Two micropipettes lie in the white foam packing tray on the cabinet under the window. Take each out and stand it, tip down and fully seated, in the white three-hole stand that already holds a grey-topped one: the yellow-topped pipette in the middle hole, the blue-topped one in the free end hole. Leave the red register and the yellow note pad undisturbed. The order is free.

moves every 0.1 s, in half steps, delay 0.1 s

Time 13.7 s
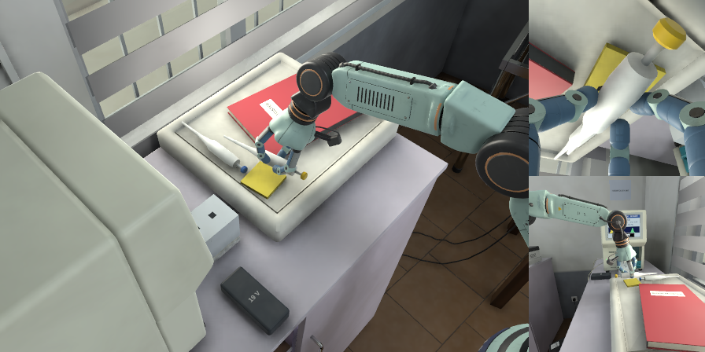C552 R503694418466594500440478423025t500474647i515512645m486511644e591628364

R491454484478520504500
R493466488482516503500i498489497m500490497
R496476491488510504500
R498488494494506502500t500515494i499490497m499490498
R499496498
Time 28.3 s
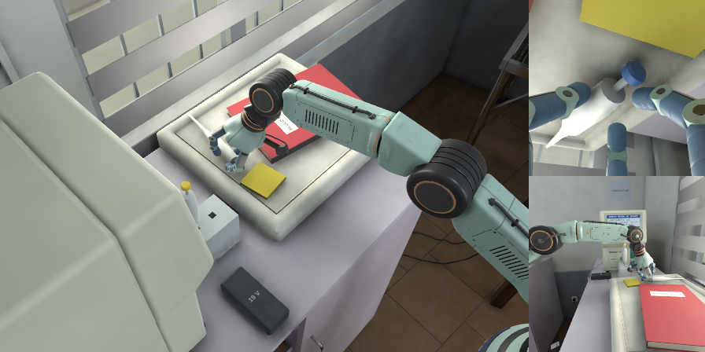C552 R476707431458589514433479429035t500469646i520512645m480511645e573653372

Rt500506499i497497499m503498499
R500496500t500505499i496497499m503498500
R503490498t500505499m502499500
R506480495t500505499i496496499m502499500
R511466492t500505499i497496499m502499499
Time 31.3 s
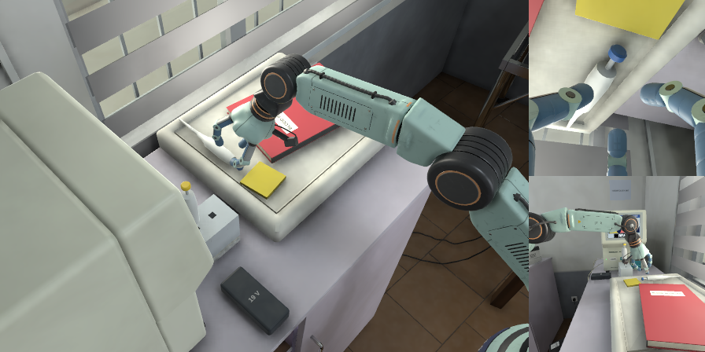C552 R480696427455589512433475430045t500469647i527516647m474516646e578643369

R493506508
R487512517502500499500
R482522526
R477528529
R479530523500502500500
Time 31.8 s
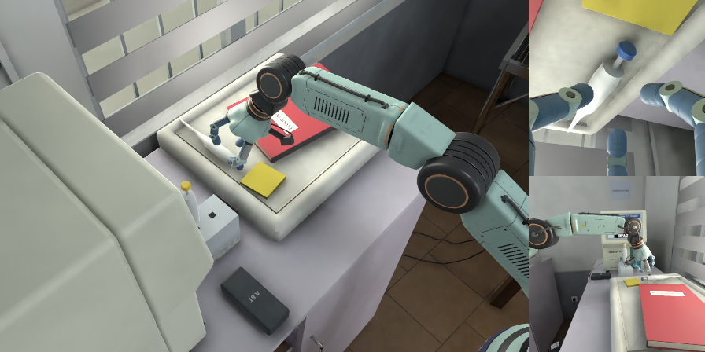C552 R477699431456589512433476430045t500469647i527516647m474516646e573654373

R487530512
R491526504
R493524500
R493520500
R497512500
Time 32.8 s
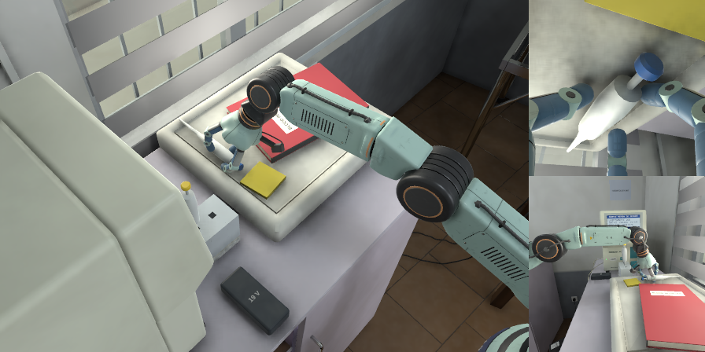C552 R473708434456589513432476431044t500470646i526515646m474515646e571661374

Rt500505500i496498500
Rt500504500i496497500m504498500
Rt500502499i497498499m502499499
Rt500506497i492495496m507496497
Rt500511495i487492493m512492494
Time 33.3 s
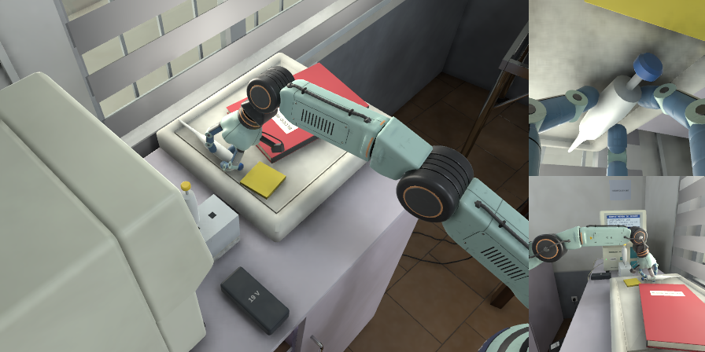C552 R473708434456589513432476431034t500474646i522513646m480513646e571661374

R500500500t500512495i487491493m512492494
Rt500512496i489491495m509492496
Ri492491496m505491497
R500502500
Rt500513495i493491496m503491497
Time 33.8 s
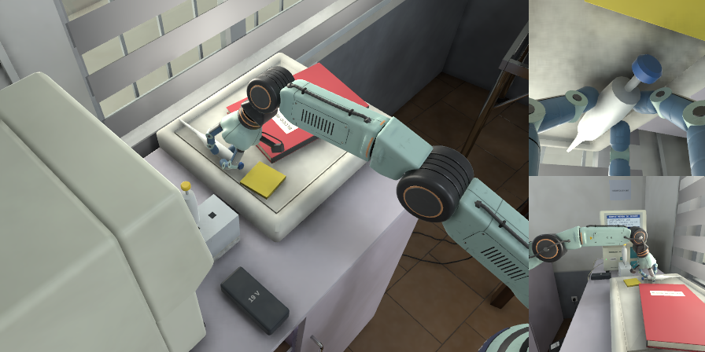C552 R473708434455589513432476431028t500475646i517512645m485512644e571660374

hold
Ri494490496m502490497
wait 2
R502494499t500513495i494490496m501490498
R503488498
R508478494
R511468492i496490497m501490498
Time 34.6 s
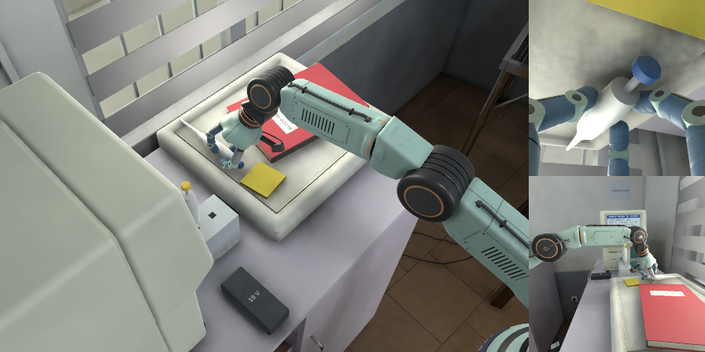C552 R474707434456589513432476431028t500474646i517512645m484511644e571660374

R515456484494504502500
R519448476487512502500
R525444467481518504500
R526446461476520505500t500514494i497490497m500490498
R521456467479518505500
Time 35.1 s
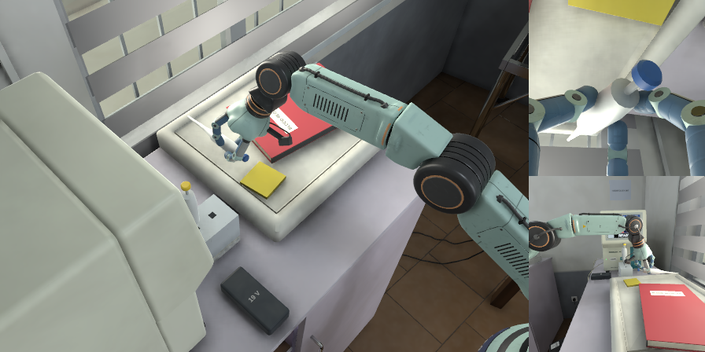C552 R478695428454589509428469439028t500474647i517511645m484510645e576648371

R513472478485512503500i498489497m500491498
R507486490491506502500
hold
R500500500
hold
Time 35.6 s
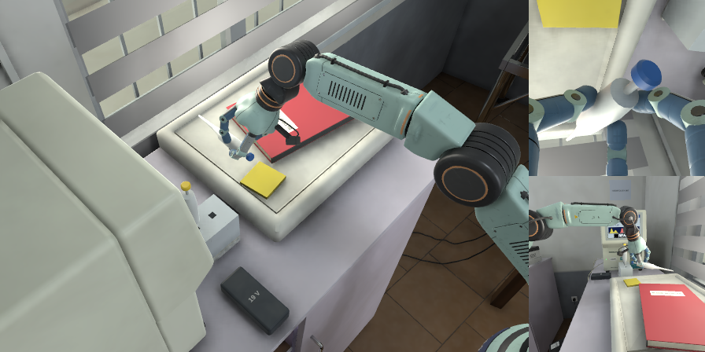C552 R482688423452588503423460450028t500473647i517511645m484510645e580641369

hold
R500496497497504502500
R500490493492510503500
R502480486485516503500
R503472483478522504500
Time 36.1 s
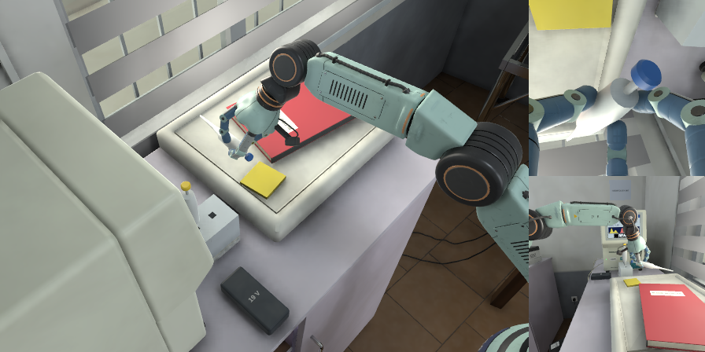C552 R481687422451587502421457456028t500473647i517511645m484509645e581640368

R503468480476526505500
R503468480475528506500
R503468478475528506500
R503468478475526506500
R503468478473526507500
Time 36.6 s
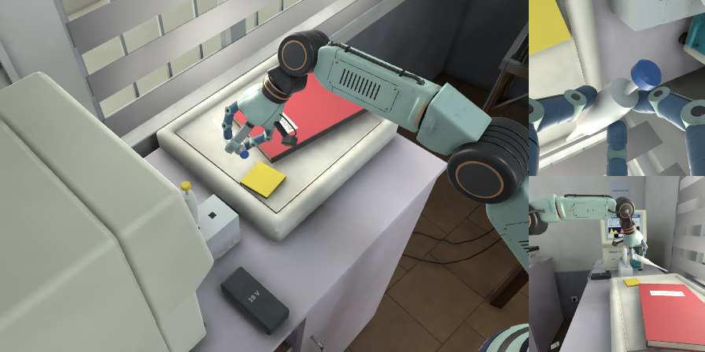C552 R482677415445584494417445491028t500473647i517511645m484509645e584635366

R502468479473528507500
R502472479475528506500
R502472476475526506500
R503472478474526505500
R503474478474528505500
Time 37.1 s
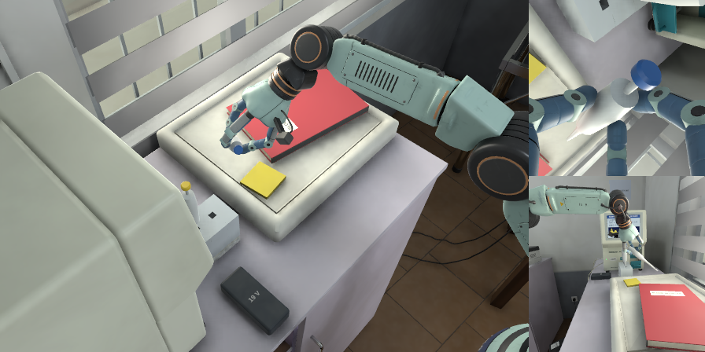C552 R483669409438578489423442527028t500473647i517511645m484509645e589629363

R503476478473528507500
R502476476473528507500
R503476478475526506500
R502478476475526506500
R502480476475528506500
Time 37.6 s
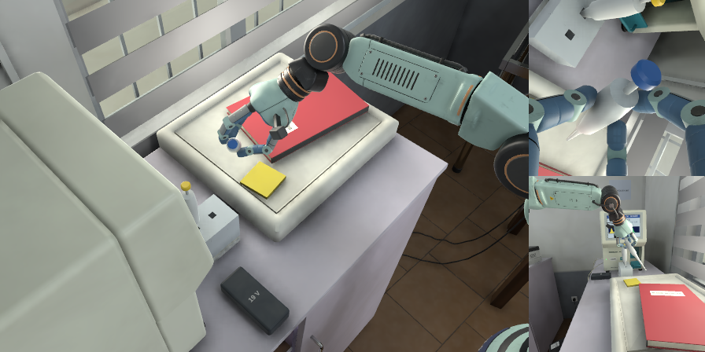C552 R483663403430570487438449559028t500473647i517511645m484509645e596622358

R504480475475528506500
R504480475475528506500
R501482477475526506500
R499486478474526505500
R496488478474528505500
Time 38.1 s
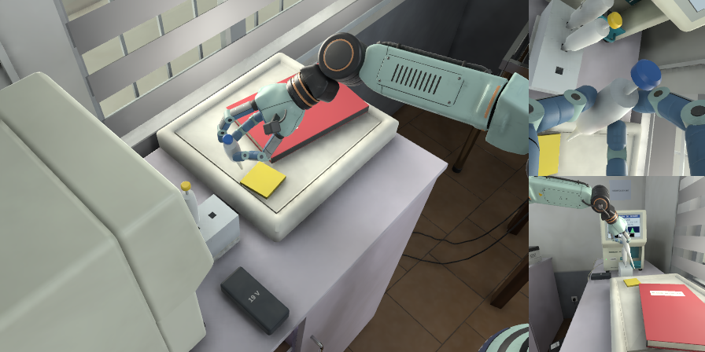C552 R483658396423563490460464584028t500473647i517511645m484509645e602616352

R493488478475528506500
R489490478473528507500
R483496483475526506500
R475502486475526506500
R467508489476524505500
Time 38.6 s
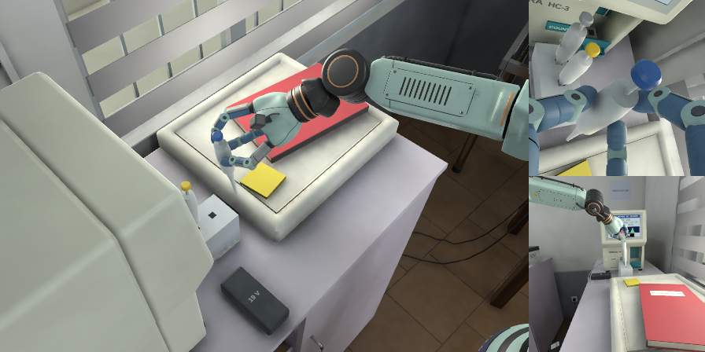C552 R480656392418557495483483597028t500473647i517511645m484510645e604614348

R465510493481522504500
R474508495488516504500
R485504496492508503500
R494502499496504501500
hold
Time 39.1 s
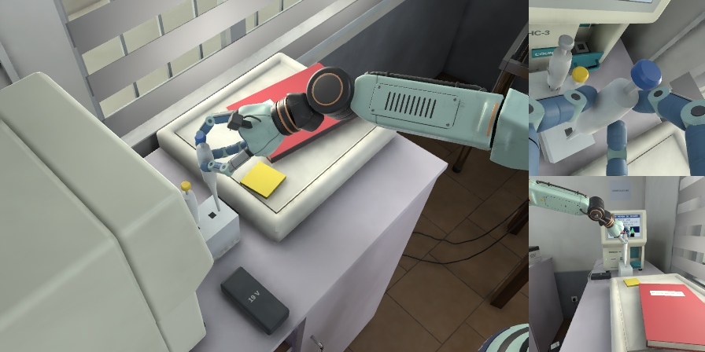C552 R473658390416554500498497600028t500473647i517511645m484510645e601615347

hold
hold
R499502498500500503500
R497506500500500507500
R497508500500500510500
R497508500500500510500
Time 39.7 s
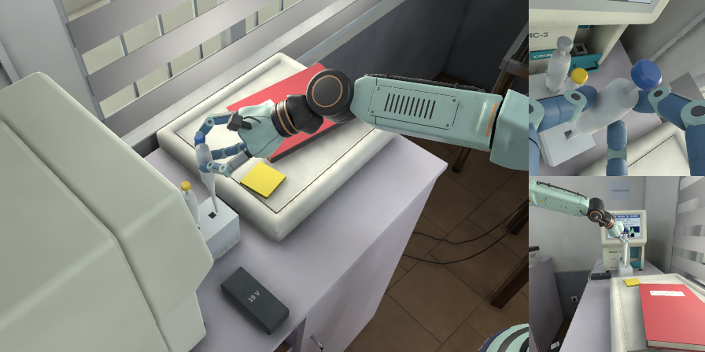C552 R472659390414551500498497600028t500473647i517511645m484510645e601615347

R497508500500500507500
R498510501t500516494i499490498
R500510500
R500510500
R500510500
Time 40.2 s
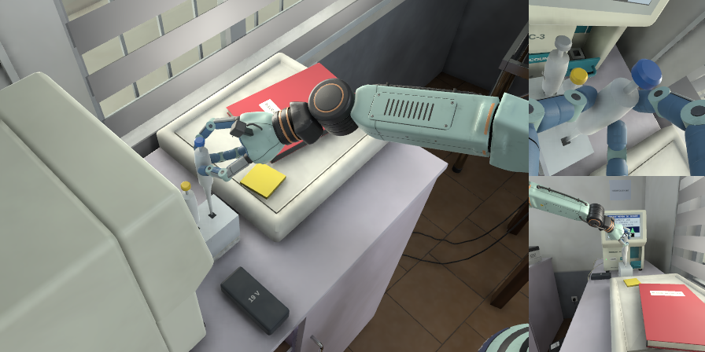C552 R472661390412548500499497600028t500473647i518511645m484510645e601615348

R500510500
R500506500
hold
hold
R500508500
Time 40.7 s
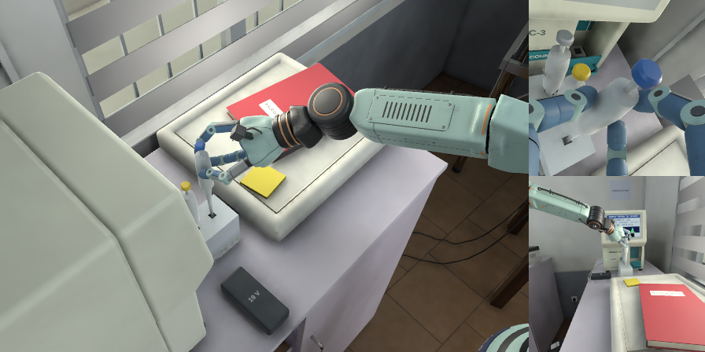C552 R472663390412548500499497600028t500473647i518511645m484510645e600615348

R502518499
R502530499
R500536500
R501540502498500501500
R501542502
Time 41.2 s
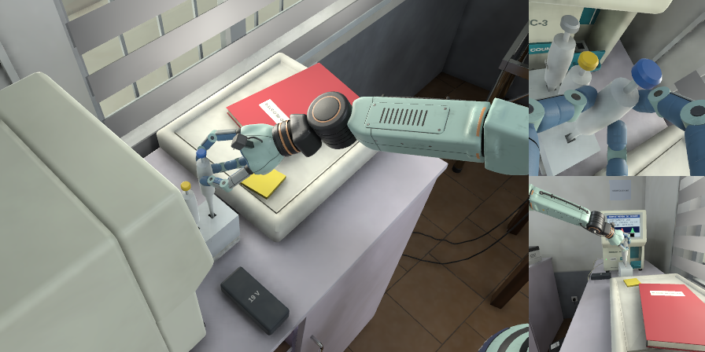C552 R472670390412548500498497600028t500473647i518511645m484510645e599616349

R500540500
R502538499
R502528499
R500518500
R500512500
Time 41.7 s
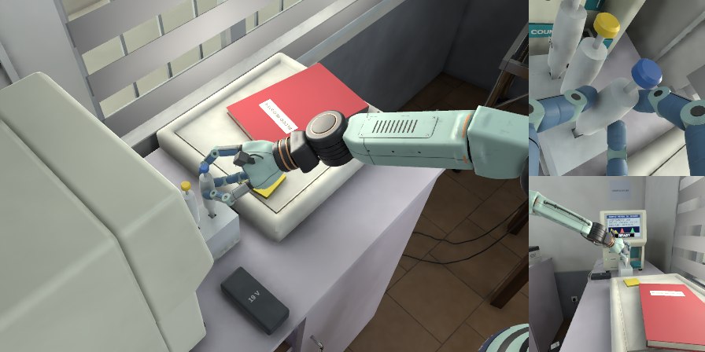C552 R472679390412548500499497600028t500473647i518511645m484510645e597618350

R500508500
R500504500
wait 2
Rt500508497i498495498m500496499
R500500500t500500501i499500500m499500500
Rt500498500i502501500m498501500
